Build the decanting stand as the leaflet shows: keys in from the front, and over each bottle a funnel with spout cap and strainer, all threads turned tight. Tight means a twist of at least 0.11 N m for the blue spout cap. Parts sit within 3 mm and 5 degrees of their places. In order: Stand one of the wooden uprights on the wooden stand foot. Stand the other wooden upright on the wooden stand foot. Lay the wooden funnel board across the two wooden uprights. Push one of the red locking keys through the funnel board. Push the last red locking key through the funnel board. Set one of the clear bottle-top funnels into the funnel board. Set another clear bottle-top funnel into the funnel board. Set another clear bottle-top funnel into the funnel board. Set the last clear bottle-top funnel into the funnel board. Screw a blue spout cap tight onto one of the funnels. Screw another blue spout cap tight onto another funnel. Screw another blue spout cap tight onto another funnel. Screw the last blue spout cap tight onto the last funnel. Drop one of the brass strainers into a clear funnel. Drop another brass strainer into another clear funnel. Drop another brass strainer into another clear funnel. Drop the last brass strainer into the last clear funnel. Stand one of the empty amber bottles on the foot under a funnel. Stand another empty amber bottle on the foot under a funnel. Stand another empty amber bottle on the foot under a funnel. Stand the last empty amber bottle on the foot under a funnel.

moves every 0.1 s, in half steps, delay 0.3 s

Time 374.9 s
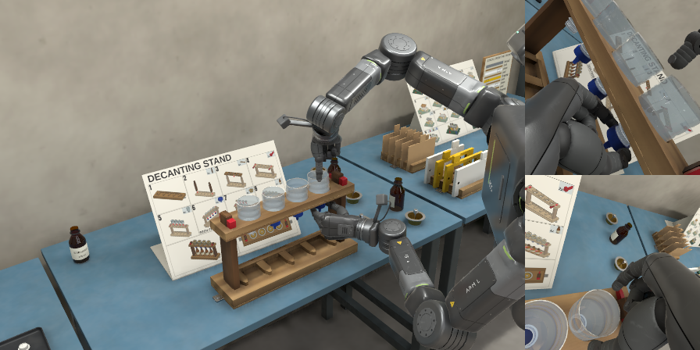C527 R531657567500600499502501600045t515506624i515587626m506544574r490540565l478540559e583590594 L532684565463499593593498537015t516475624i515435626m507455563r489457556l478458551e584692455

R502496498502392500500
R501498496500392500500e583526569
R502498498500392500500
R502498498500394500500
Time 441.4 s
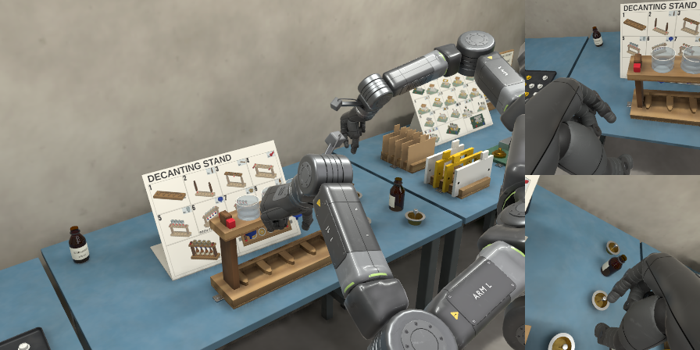C527 R557659604500600500469500595016t515525624i515568626m507544575r490540566l479539560e638593604 L508639474519590538590500456026t515482624i515425626m506457574r490459566l478461559e543630376

R521582574501486502500e536556514
R521582574501484502500
R521580574501484502500
R520578573501486502500
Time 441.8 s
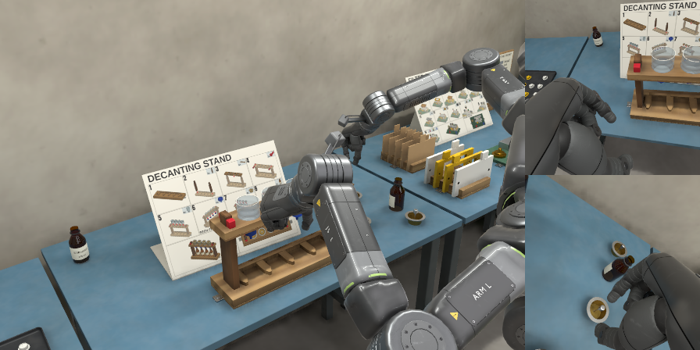C527 R561676620500600500458500591016t515525624i515568626m507544575r490540566l479539560e646606609 L508639474519590538590500456026t515482624i515425626m506457574r490459566l478461559e543630376

R518570567500486500500e511538504 Le500498500
R515556553500488500500
R510540538501492502500
R505520520
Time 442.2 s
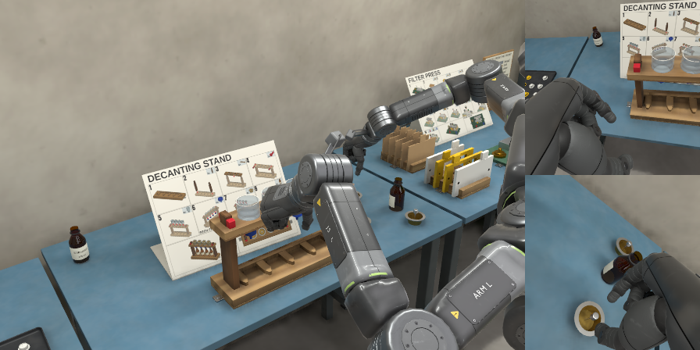C527 R565693635500600500449500586016t515525624i515568626m507544575r490540566l479539560e651615611 L508639474519591538590500456026t515482624i515425626m506457574r490459566l478461559e543630376

hold
hold
hold
hold
